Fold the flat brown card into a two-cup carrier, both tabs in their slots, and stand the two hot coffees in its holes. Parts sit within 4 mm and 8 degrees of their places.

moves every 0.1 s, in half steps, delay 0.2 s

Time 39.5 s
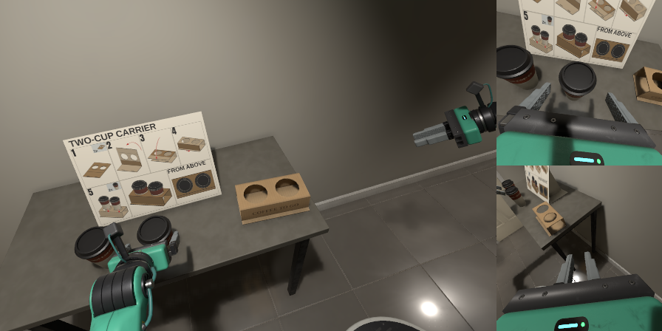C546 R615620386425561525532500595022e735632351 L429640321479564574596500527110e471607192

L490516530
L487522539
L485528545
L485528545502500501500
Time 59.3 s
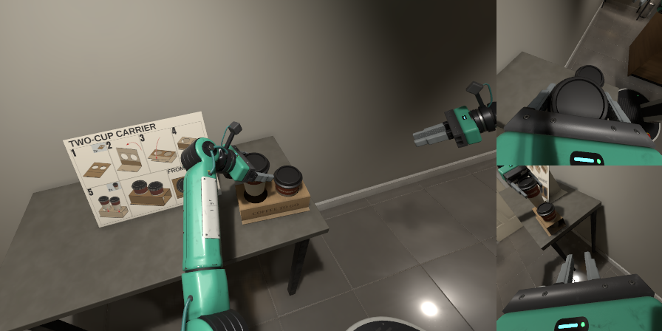C546 R615620386425561525532500595022e735632351 L501631374567562540551500414092e479624264

hold
L502502497
L502508497
L501522498
L500534500
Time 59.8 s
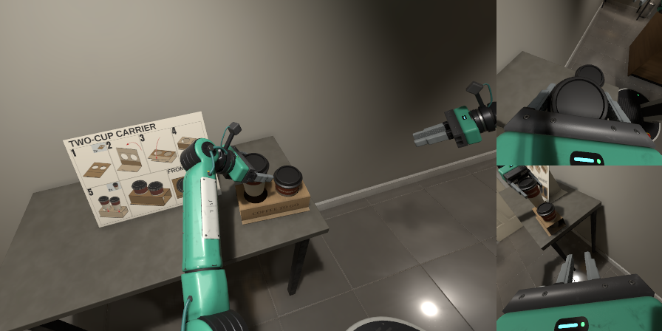C546 R615620386425561525532500595022e735632351 L501632374567562540551500414092e479625264

L501544498
L499548497
L499550497
L499546497
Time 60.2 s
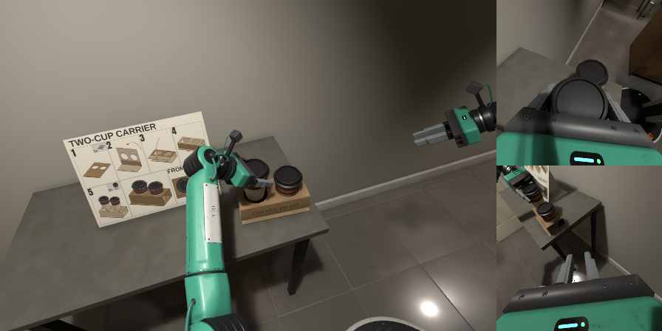C546 R615620386425561525532500595022e735632351 L501640374567562540551500414092e481628263

L501534498
L502522497
L499506497
L499500497
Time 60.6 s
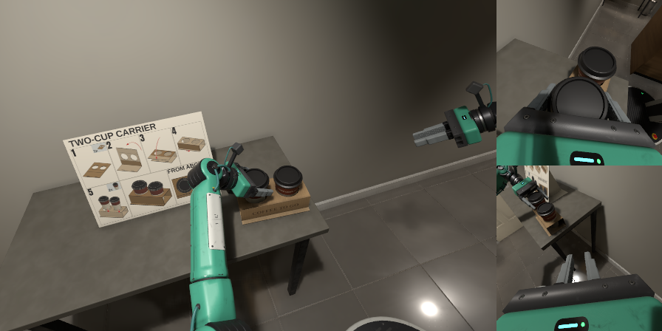C546 R615620386425561525532500595022e735632351 L501650374567562540551500414092e482631262

hold
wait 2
L500498500
L500500500
L500502500
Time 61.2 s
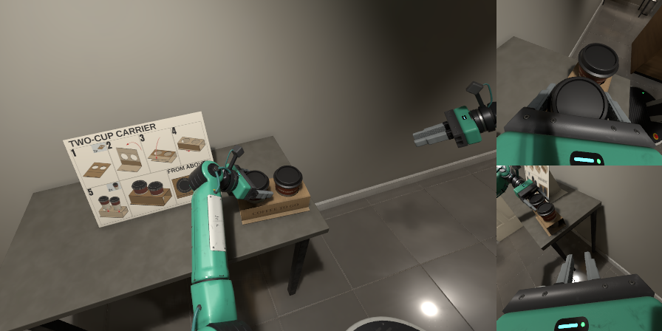C546 R615620386425561525532500595022e735632351 L501651374567562540551500414092e482632262

L501504498
L501504498
L501502498503500499518
hold
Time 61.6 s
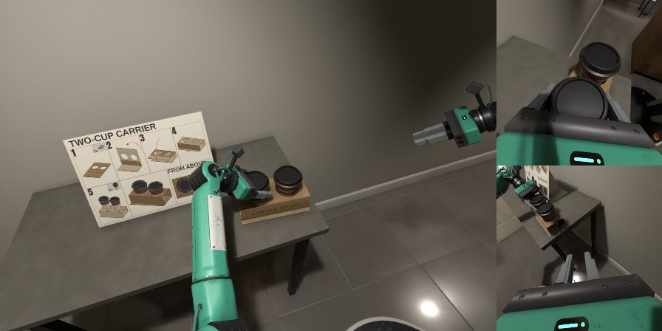C546 R615620386425561525532500595022e735632351 L501652374567562540551500414092e483632262

L502498497500500500500
hold
L499498497
L491492492
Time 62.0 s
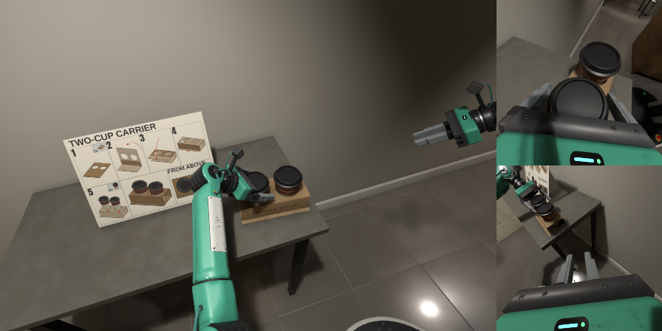C546 R615620386425561525532500595022e735632351 L501652374568562540551500414110e483632262

L480482487
L466468478
L453454470
L447440461500494500500
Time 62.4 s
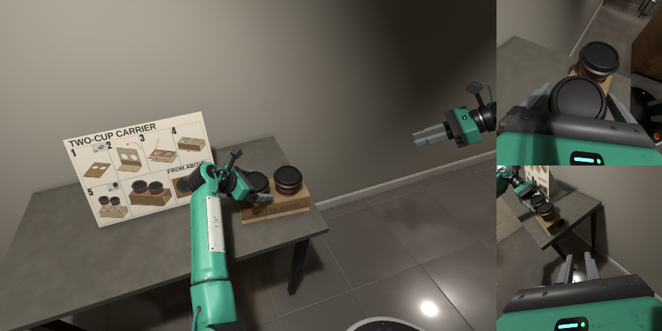C546 R615620386425561525532500595022e735632351 L499650373568562540551500414110e481631260

L446428455500486500500
L452418450500476500500e471480441
L461410446501466498500e471482427
L471412445501458498500
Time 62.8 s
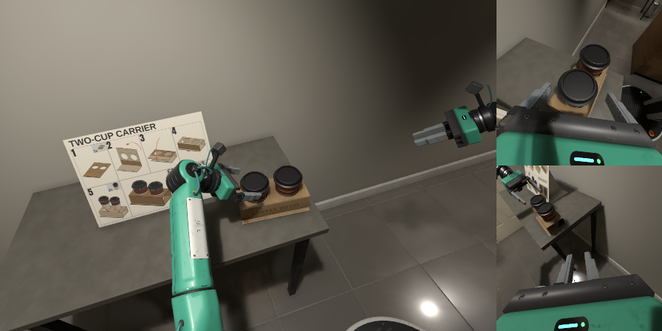C546 R615620386425561525532500595022e735632351 L488637365564562545557501418110e475625251

L479422448501456498500
L486442460501466498500
L492462471501476498500
L497480486
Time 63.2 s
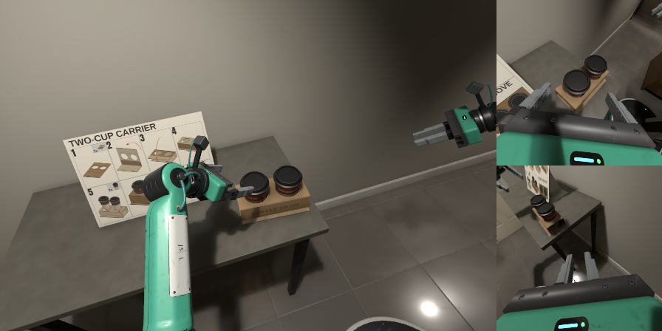C546 R615620386425561525532500595022e735632351 L482620354549561562578501438110e470621234

hold
hold
hold
L501498498500500500500
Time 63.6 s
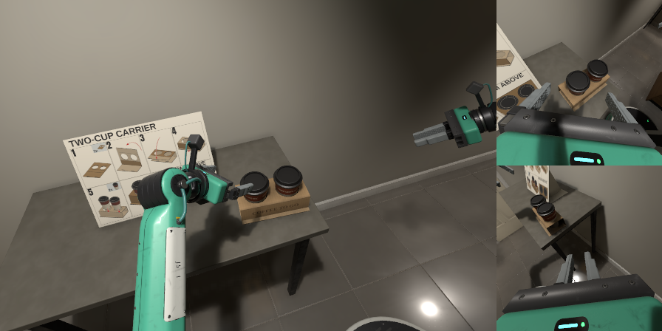C546 R615620386425561525532500595022e735632351 L481617352544561566583500444110e469620231

hold
hold
hold
hold
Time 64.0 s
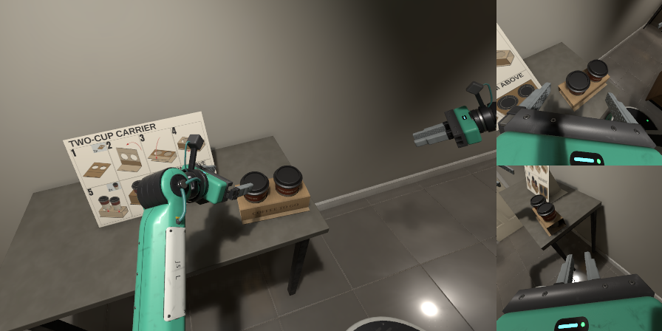C546 R615620386425561525532500595022e735632351 L481617352544561566583500444110e469620231

hold
hold
hold
hold
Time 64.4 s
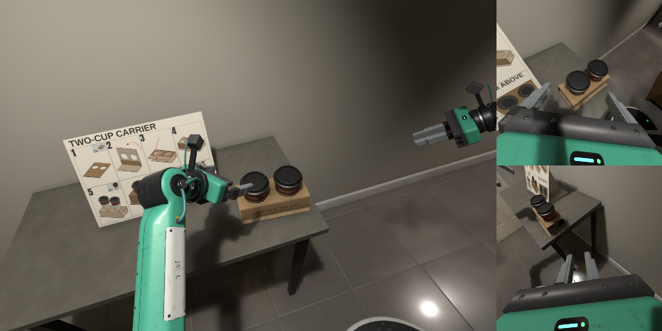C546 R615620386425561525532500595022e735632351 L481617352544561566583500444110e469620231

done
